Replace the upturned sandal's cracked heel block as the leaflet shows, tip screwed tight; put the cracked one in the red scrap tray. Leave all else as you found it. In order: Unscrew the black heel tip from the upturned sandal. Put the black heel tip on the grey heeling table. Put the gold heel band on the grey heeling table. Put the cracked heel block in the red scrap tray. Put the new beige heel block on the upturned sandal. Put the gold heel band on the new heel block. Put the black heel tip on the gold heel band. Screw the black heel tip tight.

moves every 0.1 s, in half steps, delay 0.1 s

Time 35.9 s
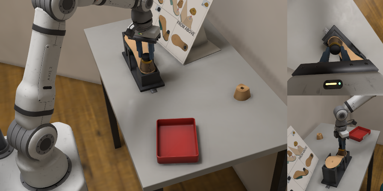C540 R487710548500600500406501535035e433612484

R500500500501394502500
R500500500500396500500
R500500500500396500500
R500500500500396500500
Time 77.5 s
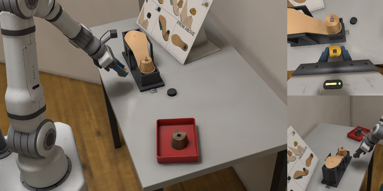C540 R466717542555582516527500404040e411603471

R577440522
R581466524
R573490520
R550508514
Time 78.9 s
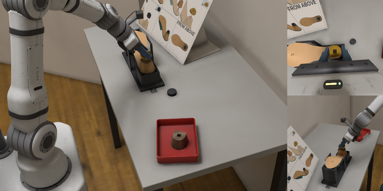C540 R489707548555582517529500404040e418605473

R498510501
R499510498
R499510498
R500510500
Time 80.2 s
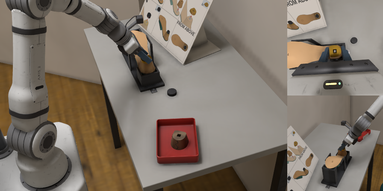C540 R488711548555582516528500404040e420606476

hold
R500500500500500500514
hold
hold
hold
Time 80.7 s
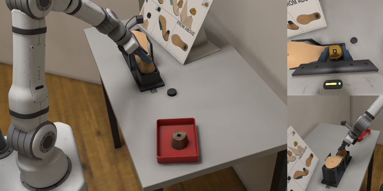C540 R488711548555582516528500404049e420606476

R496494498
R485480494500502503500
R486470486499504506500
R507470471500506513500
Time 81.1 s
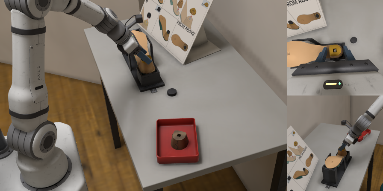C540 R487710548554582516528500404054e419605475

R537484457501510523500
R563504444498516535500
R574528439496520542500
R576550441495522548500
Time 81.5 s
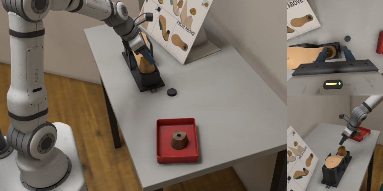C540 R493706539541590512520504402054e421604470

R565568450492524548500
R545584463493522542500
R525584477492518532500
R511566488495512519500
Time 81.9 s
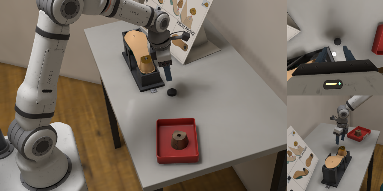C540 R507720528510599503502503400054e440613477

R502542496498504510500
R499520498498502504500
hold
hold
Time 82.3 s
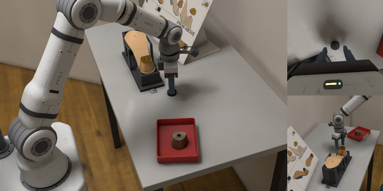C540 R508731527499600500496500400054e448618481

hold
hold
R500516500
R500534500
R500536500
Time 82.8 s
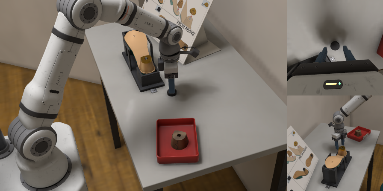C540 R508732527500600500496500400054e449619482

R500526500
R500512500
R500506500
hold
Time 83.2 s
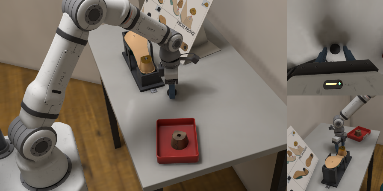C540 R509738527499600500496500400054e451621483

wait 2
R500500500500500500460
R500500500500500500460
R500500500500500500460
R499500498500500500460
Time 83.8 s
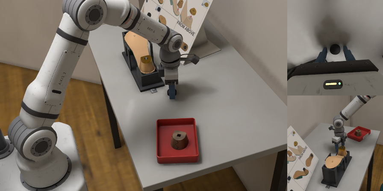C540 R509738527500600500496500400050e451621483

R499500498500500500460
hold
R498486501500498500500
R498464501500494500500
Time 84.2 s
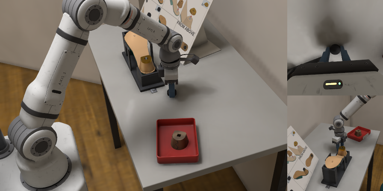C540 R508738527500600500496500400035e451621483

R495436507502484499500
R486414514500470500500
R472404526500458500500
R462406539500450500500
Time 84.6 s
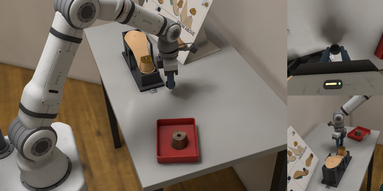C540 R507726528500600500508500400034e446617480

R450418549500448500500
R440430559500448500500
R437448562500454500500
R442470558500462500500
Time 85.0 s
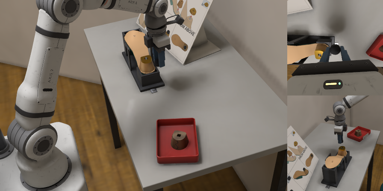C540 R497708538501600500545500411034e436612479

R456496544500472503500
R476516527501484502500
R492520512500492500500
R497512503
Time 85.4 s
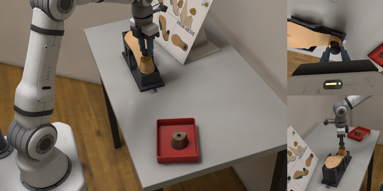C540 R487706548500600500563500422034e432612482

hold
hold
hold
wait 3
R499506498
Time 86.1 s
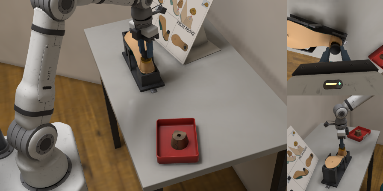C540 R487707548500600500564500423034e433612483

R499510498
R499510498
R499506498
R500506500
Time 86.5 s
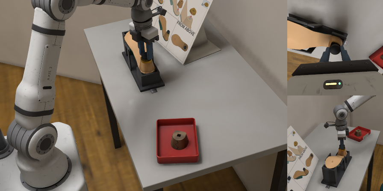C540 R487709548500600500564500423034e433612483

R500504500
R500504500
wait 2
R500504500500544500500
R500504500500588500500
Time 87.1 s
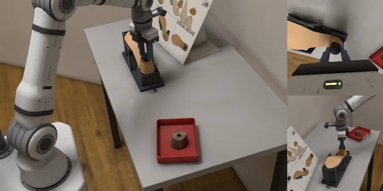C540 R487709548500600500564500423034e433612483

R500504500500604500500
R500504500500606500500
R500504500500608500500
R500504500500608500500
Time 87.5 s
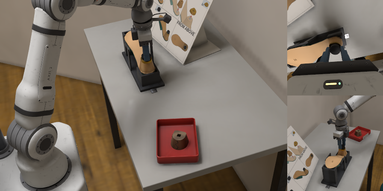C540 R487709548500600500500500400034e433612483

R500504500500606500500
R500504500500606500500
R500504500500608500500
R500504500500608500500
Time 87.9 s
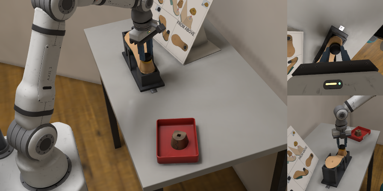C540 R487709548500600500429500429034e433612483

R500504500500608500500
R500504500500608500500
R500504500500606500500
R500504500500606500500
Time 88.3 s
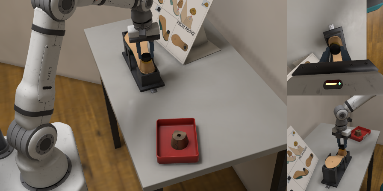C540 R487709548500600500400500501034e433612483

R500504500500608500500
R500504500500608500500
R500504500500606500500
R500504500500606500500
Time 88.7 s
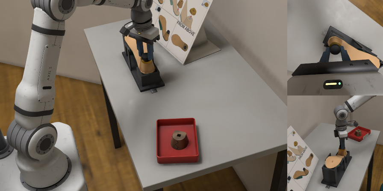C540 R487709548501600500430500571034e433612483

R500504500501608502500
R500504500501608502500
R500504500500608500500
R500504500500606500500
